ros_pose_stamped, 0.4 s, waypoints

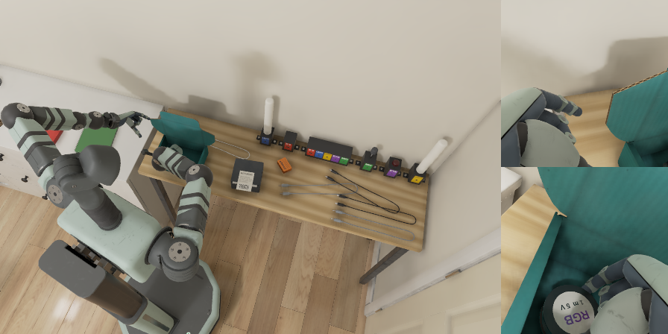R 473 201 18, 4 33 -94, 100 -9 1, 33, tips 13 6 105, 13 66 105, 5 38 53, -8 36 47. L 483 327 132, 16 -74 -65, -94 -33 14, 60, tips 13 10 103, 13 -89 104, 5 -37 62, -8 -34 56. Base. Camera -71 -525 1495, 40 24 -88, 52 -86 0
right_pose: {position: {x: 0.4728, y: 0.2009, z: 0.0178}, orientation: {x: -0.726, y: -0.666, z: -0.128, w: 0.112}}
right_gripper: {position: 0.0334}
right_thumb: {thumb_x: 0.0126, thumb_y: 0.0057, thumb_z: 0.1046}
right_index: {index_x: 0.0128, index_y: 0.0656, index_z: 0.1052}
right_middle: {middle_x: 0.0053, middle_y: 0.0378, middle_z: 0.0530}
right_ring: {ring_x: -0.0082, ring_y: 0.0357, ring_z: 0.0473}
left_pose: {position: {x: 0.4828, y: 0.3269, z: 0.1317}, orientation: {x: 0.756, y: -0.503, z: 0.302, w: 0.290}}
left_gripper: {position: 0.0601}
left_thumb: {thumb_x: 0.0129, thumb_y: 0.0101, thumb_z: 0.1034}
left_index: {index_x: 0.0125, index_y: -0.0886, index_z: 0.1036}
left_middle: {middle_x: 0.0053, middle_y: -0.0366, middle_z: 0.0622}
left_ring: {ring_x: -0.0084, ring_y: -0.0337, ring_z: 0.0558}
base: {forward: 0.0000, left: 0.0000, turn_left: 0.000}

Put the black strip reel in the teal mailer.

right_pose: {position: {x: 0.4731, y: 0.2014, z: 0.0168}, orientation: {x: -0.726, y: -0.666, z: -0.128, w: 0.112}}
right_gripper: {position: 0.0314}
right_thumb: {thumb_x: 0.0124, thumb_y: 0.0057, thumb_z: 0.1045}
right_index: {index_x: 0.0135, index_y: 0.0656, index_z: 0.1052}
right_middle: {middle_x: 0.0054, middle_y: 0.0378, middle_z: 0.0529}
right_ring: {ring_x: -0.0082, ring_y: 0.0358, ring_z: 0.0473}
left_pose: {position: {x: 0.4827, y: 0.3270, z: 0.1317}, orientation: {x: 0.756, y: -0.503, z: 0.302, w: 0.290}}
left_gripper: {position: 0.0604}
left_thumb: {thumb_x: 0.0121, thumb_y: 0.0097, thumb_z: 0.1034}
left_index: {index_x: 0.0126, index_y: -0.0879, index_z: 0.1036}
left_middle: {middle_x: 0.0053, middle_y: -0.0366, middle_z: 0.0623}
left_ring: {ring_x: -0.0084, ring_y: -0.0337, ring_z: 0.0559}
base: {forward: -0.0001, left: 0.0001, turn_left: 0.000}
